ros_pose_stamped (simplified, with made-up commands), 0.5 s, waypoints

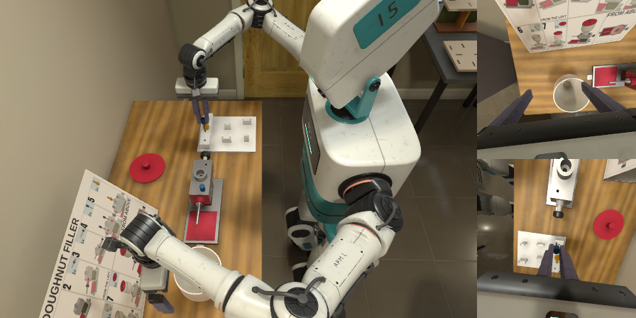R 452 -251 1017, 0 -1 -100, 100 -8 0, 15. L 510 299 1037, 0 0 -100, 0 -100 0, 128. Base. Camera 318 564 1864, 2 -60 -80, -100 3 -4
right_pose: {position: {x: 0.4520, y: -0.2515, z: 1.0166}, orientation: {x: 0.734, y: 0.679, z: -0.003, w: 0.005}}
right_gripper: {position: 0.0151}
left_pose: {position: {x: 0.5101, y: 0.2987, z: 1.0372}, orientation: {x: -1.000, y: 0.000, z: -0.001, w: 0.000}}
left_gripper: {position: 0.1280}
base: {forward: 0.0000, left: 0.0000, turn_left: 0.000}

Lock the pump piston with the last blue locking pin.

right_pose: {position: {x: 0.4456, y: -0.1060, z: 1.0299}, orientation: {x: 0.734, y: 0.680, z: 0.000, w: 0.003}}
right_gripper: {position: 0.0001}
left_pose: {position: {x: 0.5104, y: 0.2986, z: 1.0372}, orientation: {x: -1.000, y: 0.000, z: -0.001, w: 0.000}}
base: {forward: -0.0002, left: 0.0000, turn_left: 0.000}
